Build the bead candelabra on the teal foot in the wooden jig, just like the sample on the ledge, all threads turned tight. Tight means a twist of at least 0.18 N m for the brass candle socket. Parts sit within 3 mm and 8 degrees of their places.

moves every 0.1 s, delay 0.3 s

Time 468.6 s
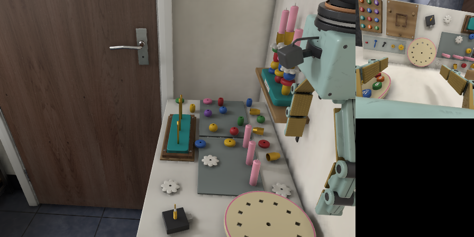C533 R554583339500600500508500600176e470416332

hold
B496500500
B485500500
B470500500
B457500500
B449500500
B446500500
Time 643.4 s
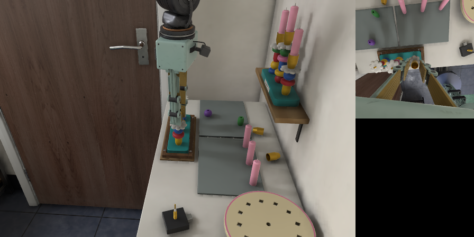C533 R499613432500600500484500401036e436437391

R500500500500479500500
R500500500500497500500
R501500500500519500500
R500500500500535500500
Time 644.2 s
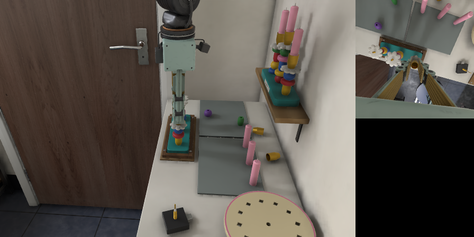C533 R499613432500600500484500401025e436437391

R500500500501541500500
R500500500500541500500
R500500500500541500500
R500500500500541500500
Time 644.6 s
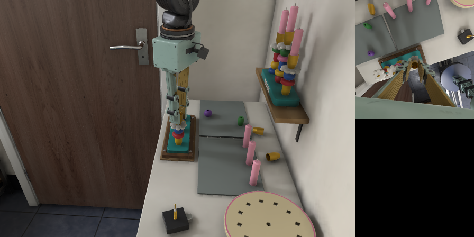C533 R499613432500600500429500429025e436437391

R500500500500541500500
R500500500500541500500
R500500500500541500500
R500500500500541500500
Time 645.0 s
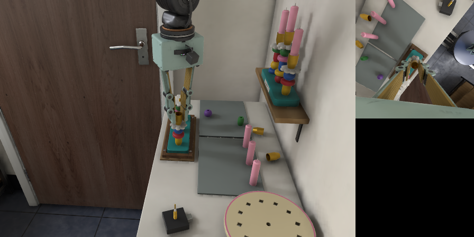C533 R499613432500600500403500476025e436437391

R500500500500542500500
R500500500500542500500
R500500500500542500500
R501500500500542500500
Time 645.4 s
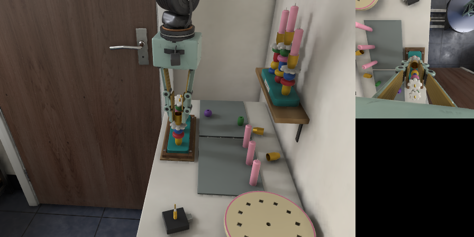C533 R499613432500600500407500536025e436437391

R501500501500542500500
R501500500500542500500
R500500500501542499500
R501500500500542499500
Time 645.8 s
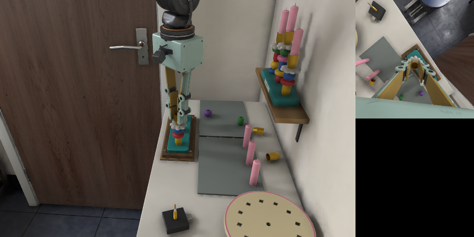C533 R499613432499600500452500588026e436438391

R500500500500542500500
R500500500500542501500
R500499500500538500500
R500499500500526500500
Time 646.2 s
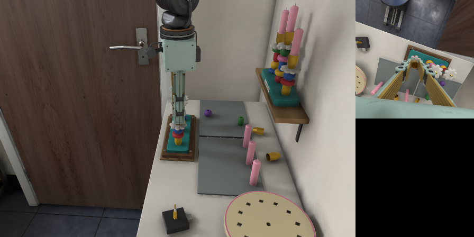C533 R499613432500600500512500599025e436437391

R499499501500514500500
hold
hold
R500500500500500500500
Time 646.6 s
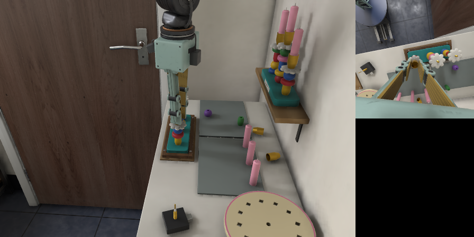C533 R499613432500600500542500591025e436437391

hold
hold
hold
hold
R500500500500500500511
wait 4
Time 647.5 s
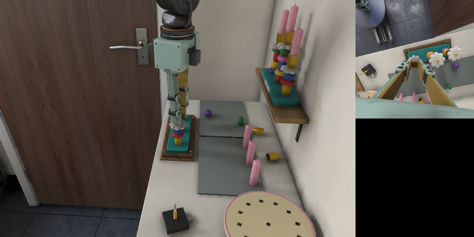C533 R499613432500600500543500590027e436438391

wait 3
R509490496501501500500
R519480492
R528475492500500500500
R533481496499499498511
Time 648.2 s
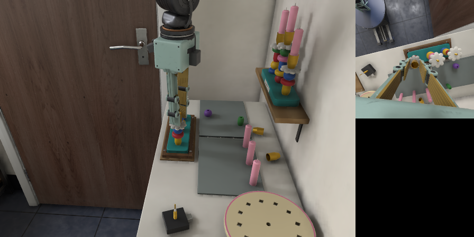C533 R500612432500600500544500590036e436437390

R537492505496499492500
R540503513494498486500
R541512521492498482500
R541516524492497481500
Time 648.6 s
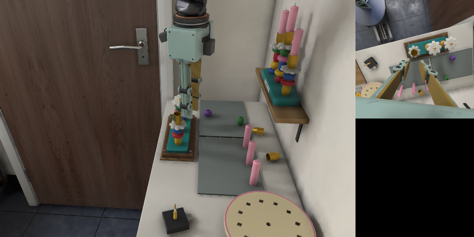C533 R512604429502600499543500590037e438437388

R541517527492497480500
R541518527493497480500
R541518527493497480500
R542518526493497480500
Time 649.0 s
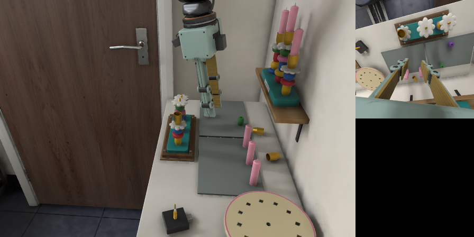C533 R531610439527596488540500592047e439447400

R542518527493497480500
R542519525493496480500
R541522520494496482500
R539525513495497485500
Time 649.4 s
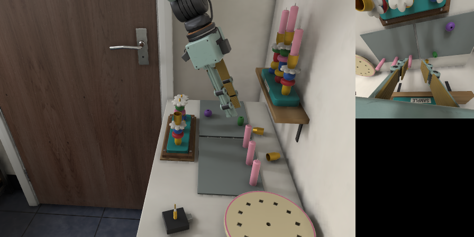C533 R547616449547586481537500593047e443462414

R535527504497498489500
R529527499
R520520496
R510511498
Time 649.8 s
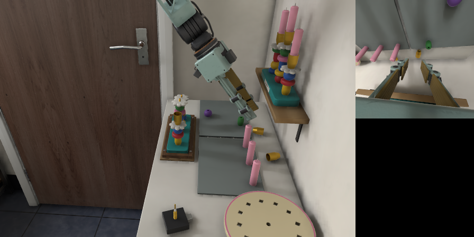C533 R565627456564573476534501594047e448481422

R503504499
hold
hold
hold
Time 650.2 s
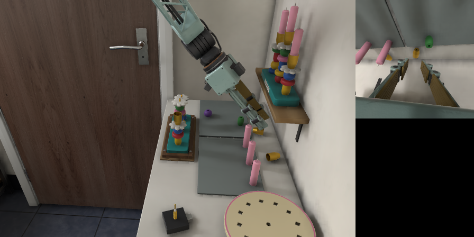C533 R571633455566571476533501594047e452488422

R500512500
R501522500500500499500
R501522500
R500513500
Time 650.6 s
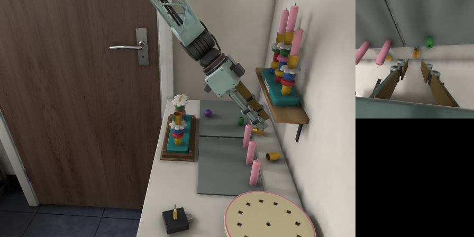C533 R571633455566571477533500594047e452489422

R500505500
hold
R500500500
R500500500500500500474
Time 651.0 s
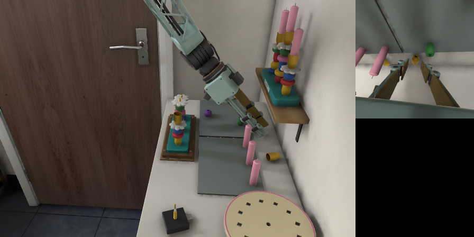C533 R571641455567571476533500594047e454494424

hold
hold
hold
hold
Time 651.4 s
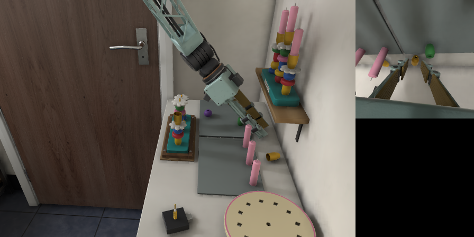C533 R571641454567570476533500594045e454494424

hold
R500500500500500500493
R500500500500500500504
hold
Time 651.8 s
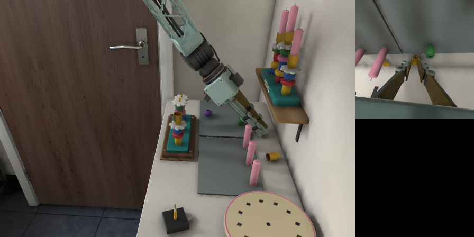C533 R571641455567570477533500594025e454494424

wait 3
R495488501500501500500
R490477502500503500500
R487474502500509500500
R487483502499516501500
R485486503499520501500
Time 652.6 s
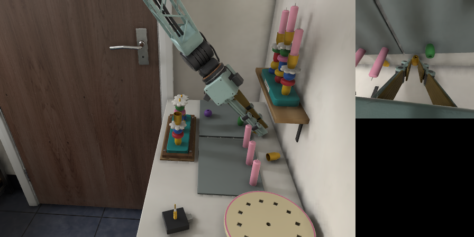C533 R570638455567570476534499594025e452490424

R481485503499520500500
R479487503499520500500
R479490504499520500500
R478493504499520500500
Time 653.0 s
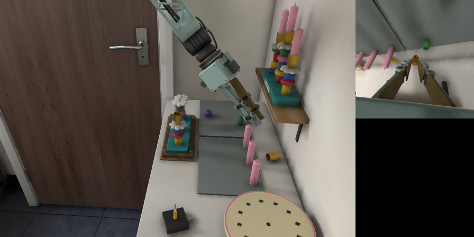C533 R563629456558571461557499582025e448491429

R478497504499520500500
R478503504498519500500
R478507504498519500500
R478511503499519500500
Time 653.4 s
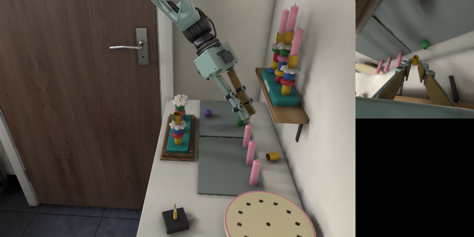C533 R555625457547571448575499566025e446498434

R478514503499520500500
R480517503499520501500
R482517503499519501500
R485517502499514500500
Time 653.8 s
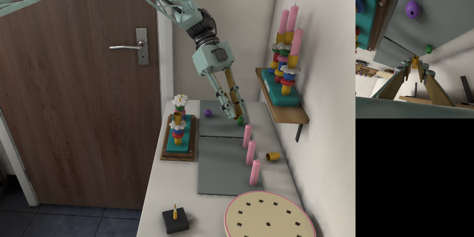C533 R546628459531571437590499543025e447514439

R488518501499509500500
R492517501
R496515501
R498508500
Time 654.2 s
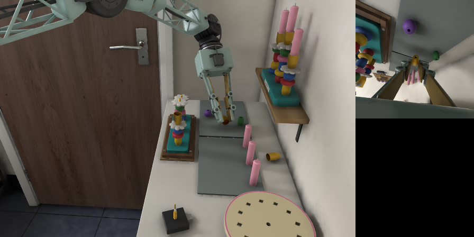C533 R539634460515571431598500520025e449531441

R499503500
hold
hold
R500500500500500500512
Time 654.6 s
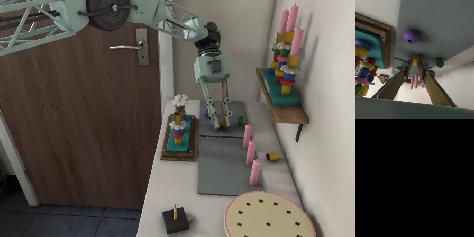C533 R537639460513570430598500519025e449535441

hold
hold
hold
hold
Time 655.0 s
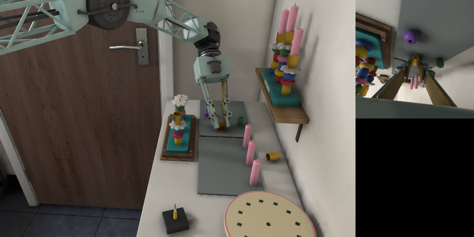C533 R537639460513570430598500519038e449535441

hold
R501499500507500502509
R501497500514500503500
R501492499518501503500
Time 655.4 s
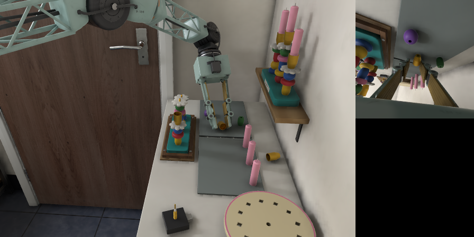C533 R537639460513570430598500519038e449535441

R500493500520501503500
R500493500521500504500
R501492500522500504500
R501494500521501505500
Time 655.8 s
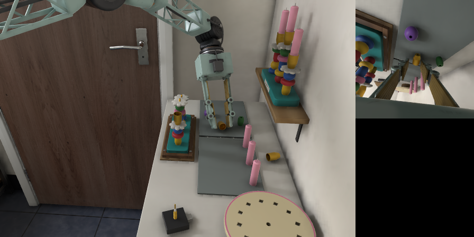C533 R537638460511584446598499518047e452512434

R501494499521501505500
R501495500521500505500
R501494500521500504500
R501495500521500504500
